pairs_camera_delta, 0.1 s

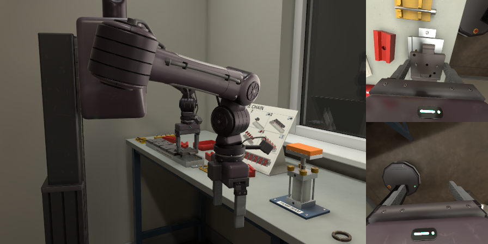R 101 200 783, -1 99 17, 28 17 -95, 110. L 21 124 1607, 0 99 17, -87 8 -48, 84. Base. Camera 471, 0 -98 -17

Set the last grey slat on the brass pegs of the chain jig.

R: position x=+0 y=+0 z=+0 | L: position x=+0 y=+0 z=-1 rotation rx=+0.0 ry=+0.5 rz=+0.1 grip=-10 | base forward=+0 left=+0 turn_left=+0.0
